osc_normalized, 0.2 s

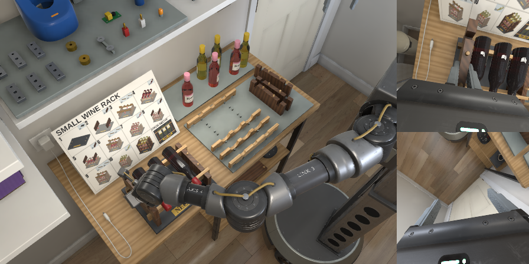R 431 -420 291, 0 0 -100, 68 74 0, 110. L 566 677 147, 44 -9 -89, -18 -98 1, 18. Base. Camera 135 903 1216, 34 -42 -84, -78 -62 0

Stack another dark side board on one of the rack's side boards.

[0.000, 0.000, 0.000, 0.000, 0.000, 0.000, -1.00, 0.000, -0.001, -0.023, 0.000, 0.000, 0.000, 1.00, 0.000, 0.000, 0.000]
